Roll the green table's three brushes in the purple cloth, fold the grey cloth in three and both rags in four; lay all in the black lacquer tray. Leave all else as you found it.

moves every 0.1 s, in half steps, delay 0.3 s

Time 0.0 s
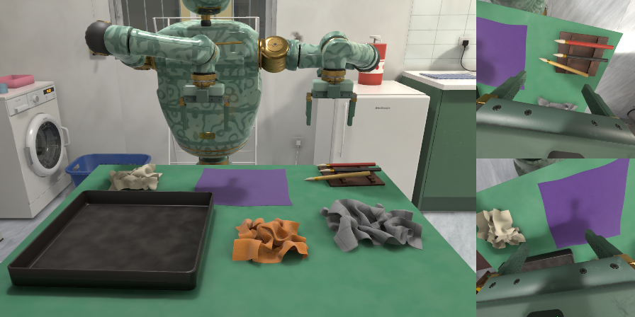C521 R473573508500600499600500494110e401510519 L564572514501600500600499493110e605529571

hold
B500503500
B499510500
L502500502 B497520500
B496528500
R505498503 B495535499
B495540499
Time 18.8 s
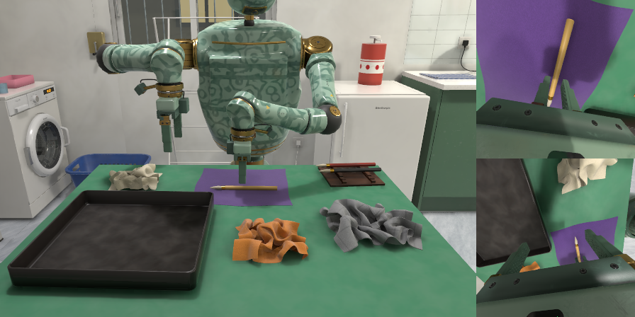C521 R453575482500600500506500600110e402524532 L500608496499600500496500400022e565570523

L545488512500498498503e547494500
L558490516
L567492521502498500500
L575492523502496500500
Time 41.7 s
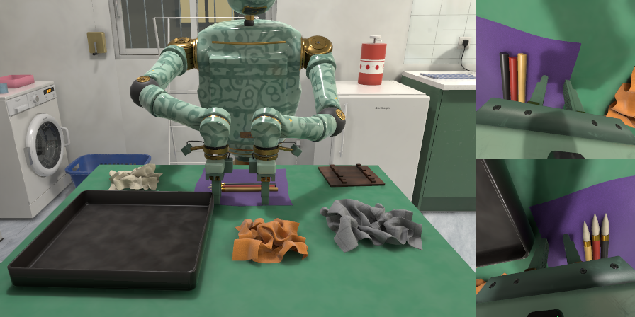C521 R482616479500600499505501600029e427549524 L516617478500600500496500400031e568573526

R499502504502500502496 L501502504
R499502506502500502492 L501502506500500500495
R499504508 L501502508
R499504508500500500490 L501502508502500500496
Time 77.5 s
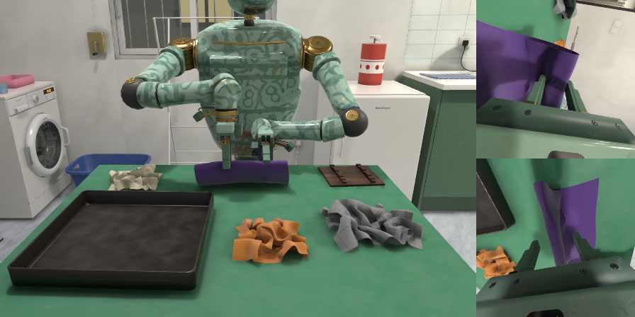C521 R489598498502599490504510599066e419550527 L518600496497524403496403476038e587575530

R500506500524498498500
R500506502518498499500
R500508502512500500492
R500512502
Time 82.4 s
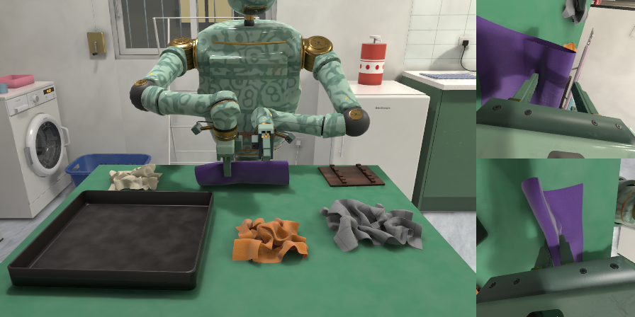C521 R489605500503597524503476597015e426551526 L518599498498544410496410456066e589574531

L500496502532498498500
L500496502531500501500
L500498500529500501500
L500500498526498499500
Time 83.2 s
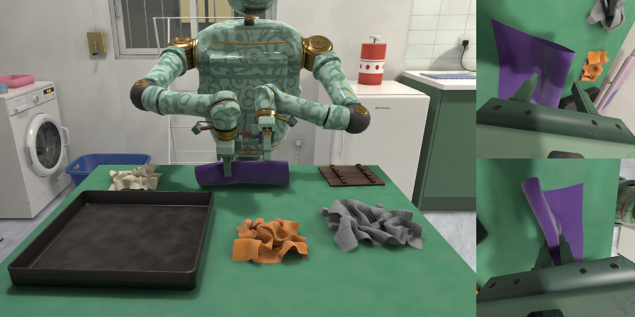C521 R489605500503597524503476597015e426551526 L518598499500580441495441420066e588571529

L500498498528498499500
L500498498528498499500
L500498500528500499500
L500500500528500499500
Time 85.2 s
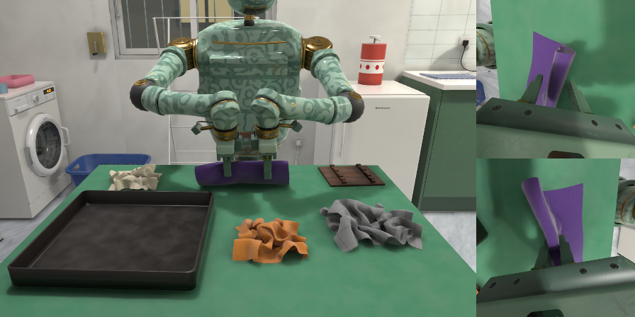C521 R489605500503597524503476597015e426551526 L518604499504597524497524403050e579560519

L500498502500500500486
hold
L500500500
hold
hold
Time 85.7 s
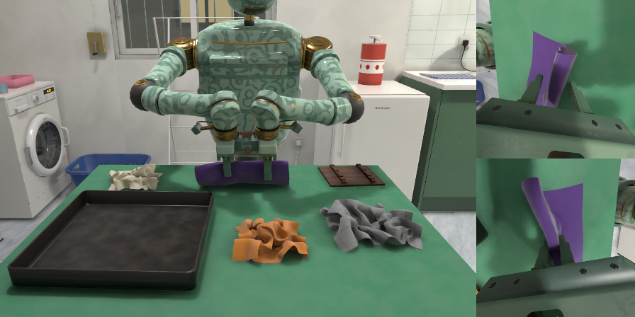C521 R489605500503597524503476597015e426551526 L518605499504597524497524403043e579561520

L500498502500500500486
hold
hold
L500500500500500500492
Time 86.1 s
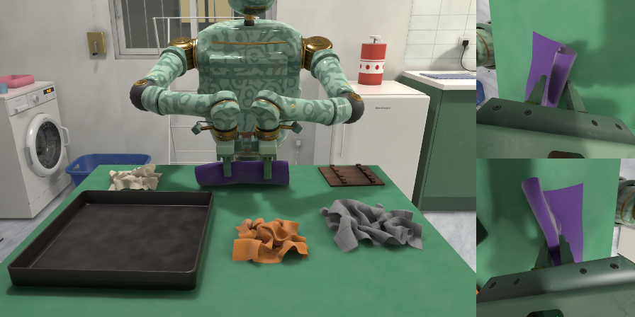C521 R489605500503597524503476597015e426551526 L518605499504597524497524403036e579561520

hold
hold
L500498502500500500493
hold
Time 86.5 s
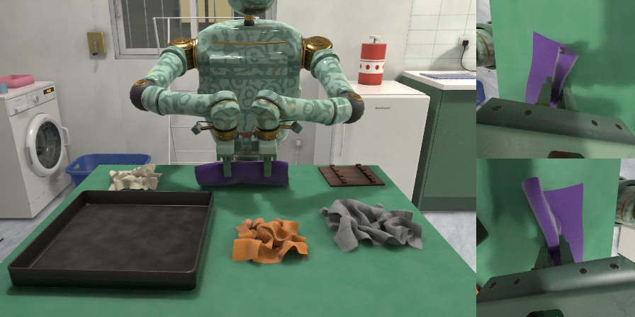C521 R489605500503597524504476597015e426551526 L518605499504597524497524403015e579561520

hold
hold
hold
hold
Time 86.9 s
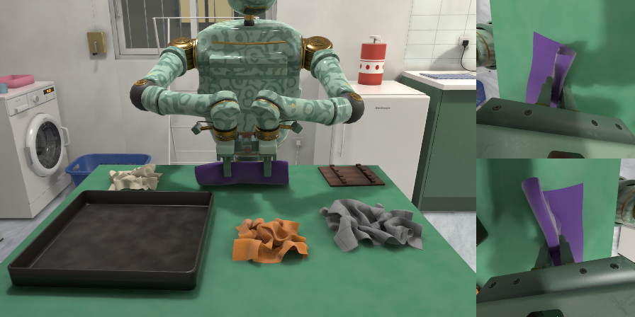C521 R489605500503597524503476597015e426551526 L518605499504597524497524403015e579561520

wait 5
R500498500494498499500 L500500498492498499500
R500498498486498498500 L499500496484498501500
R500498498480498500500 L499498494480500501500e508516509
R501498496476500500500 L501498494476500500500
R501500496474498501500 L501500494472498501500
R499500496470498501500 L501500492470498501500
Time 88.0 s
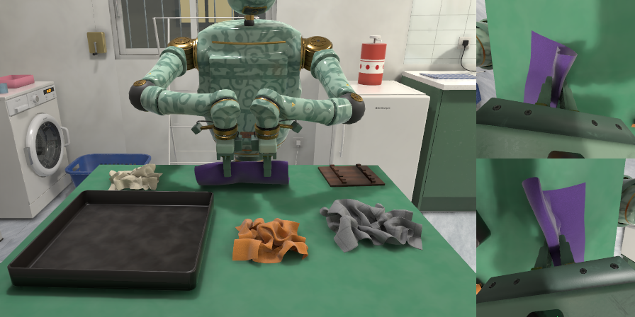C521 R489605499503598519503481598015e425552526 L518605499503598519497519402015e580561520

R499498496468498502500 L499500492467500500500
R501498494467498500500e486518513 L501498492465500500500e509522517
R501500496469498499500 L501500492468498502500e507526519
R501498496470498501500 L501500492470498501500e507522517
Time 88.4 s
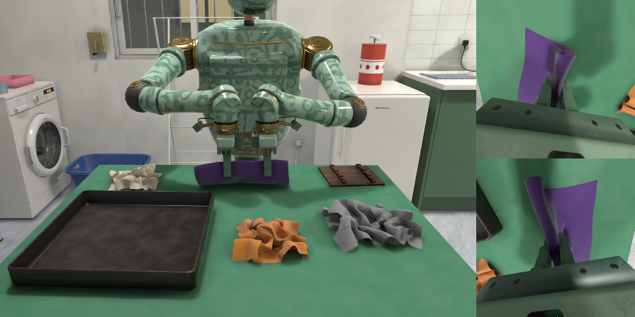C521 R489605498502600498503502600015e421553528 L518605497502600499497499400015e583565523

R501498496470498501500 L501498492470500501500e507520515
R502498498472498501500 L499496494472500501500e507518515
R500498498474498501500 L499496494472498501500
R500498498474498501500 L499496494472498501500
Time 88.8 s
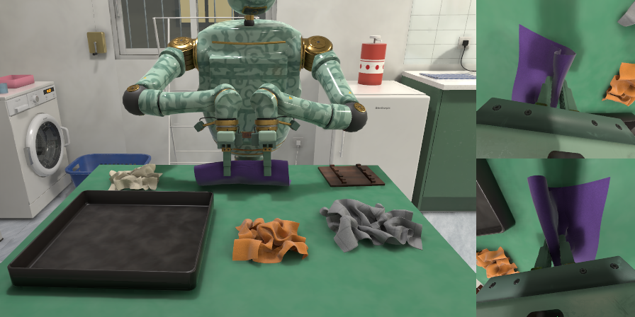C521 R489604496502597474504525597015e418556530 L518605496502597475497475403015e585570526

R502498498472498501500 L499496494472498501500
R502498498472498501500 L501496492472498501500
R502496498472498501500 L501496492472500501500
R502496498472498503500 L499496494472500501500
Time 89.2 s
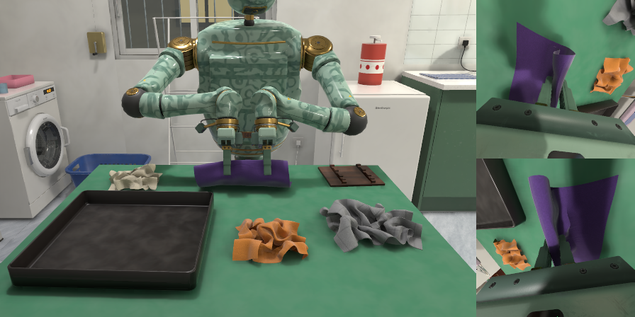C521 R489604495501589455504545589015e417559532 L518604494501589455497455411015e586573529

R502496498474498503500 L499494494472498503500
R500498498474496503500 L499494494472498503500
R500498498472496501500 L499496494470500501500
R500498500470498501500 L499494494468500502500
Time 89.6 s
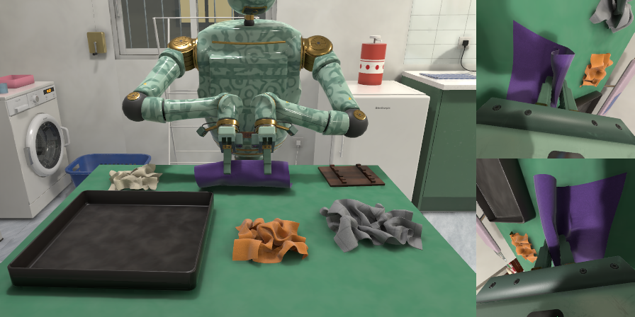C521 R489603493500577437503563577015e417562534 L518604493501578437497437422015e588576532

R502496500468498504500 L501494494468500502500
R502496500466498502500 L501494494466498502500
R502496498466498502500 L499492494466498502500
R500496498468498504500e505510503 L499492494468500502500
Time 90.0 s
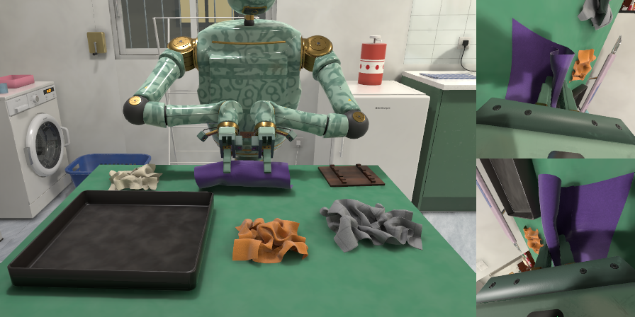C521 R489602492500562422502578562015e416566536 L518603492500562422498422438015e589577534

R502496500472498503500 L499492496470500501500
R502496500474498503500 L499492496472500501500
R500498502478498502500 L500492498478500502500
R500498502484498501500 L500494498484500501500
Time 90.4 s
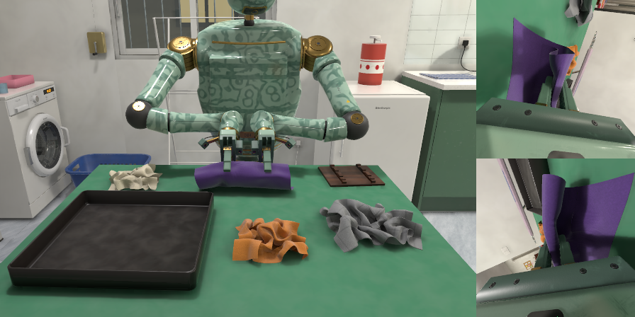C521 R489601491499541409501591541015e417570538 L518602491500542409499409458015e590579535

R500500502492498501500 L500496498490500502500
R500502502
hold
hold
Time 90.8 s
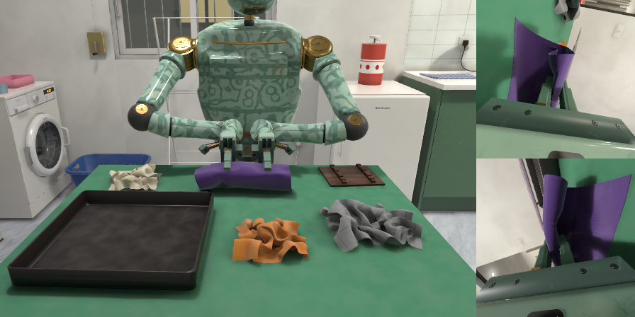C521 R489600491499525403501597525015e418572539 L518601490499526403499403474015e590579536

hold
R500502502500500502510
hold
R501502504
hold
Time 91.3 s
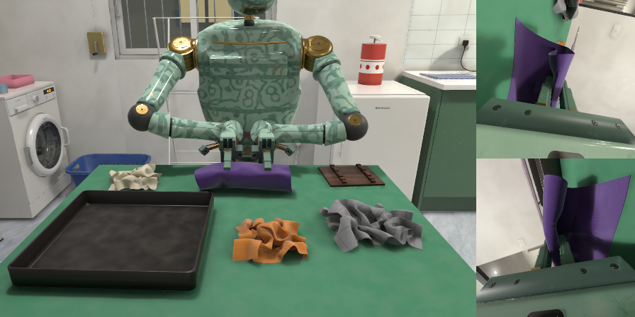C521 R489600491500524403501597524015e418572539 L518601490499524403499403476015e590579536

hold
hold
hold
hold
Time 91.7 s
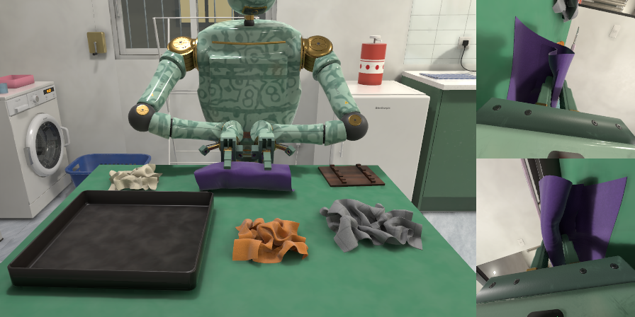C521 R489600491499524403500597524025e418572539 L518601490499524403500403476015e590579536

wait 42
R500498502500500500525
hold
R500498502500500500518
R501498506504500501500
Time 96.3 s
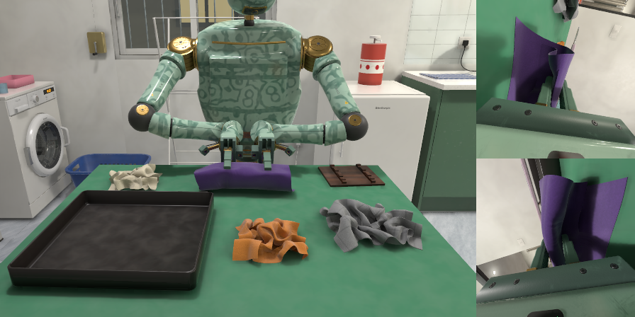C521 R489600491499524403500597524026e418572539 L518601490499524403500403476015e590579536

R500498512510500500507
R499496516520500500500e494492499
R499496518529500501506
R501494516533500500500
